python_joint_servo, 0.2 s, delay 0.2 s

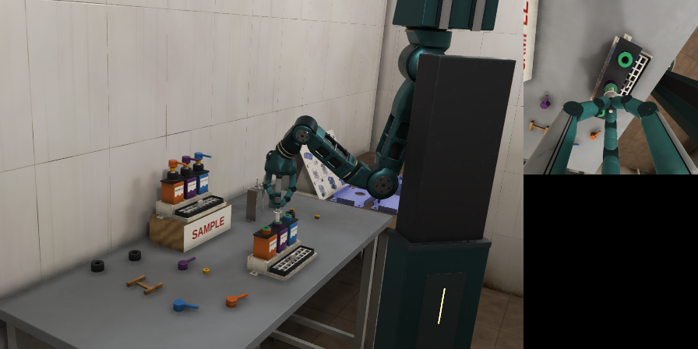R joints -77 6 122 -23 -94 -151, 205 335 189, 0 0 -100, -78 -62 0, 2, tips 0 -9 152, 9 5 152, -8 5 153. Torso joints 836. Base. Camera -1226 788 702, 93 -26 -28, -25 -97 6
arm.servo_j([-1.338, 0.111, 2.128, -0.410, -1.649, -2.638])
arm.gripper.move(0.002)
arm.move_thumb(0.000, -0.009, 0.152)
arm.move_index(0.009, 0.005, 0.152)
arm.move_middle(-0.008, 0.005, 0.153)
torso.move(0.836)
base.move(0.000, 0.000, 0.000)

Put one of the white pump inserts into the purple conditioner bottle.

arm.servo_j([-1.338, 0.102, 2.113, -0.410, -1.626, -2.628])
arm.gripper.move(0.000)
arm.move_thumb(0.000, -0.006, 0.151)
arm.move_index(0.006, 0.001, 0.150)
arm.move_middle(-0.005, 0.001, 0.151)
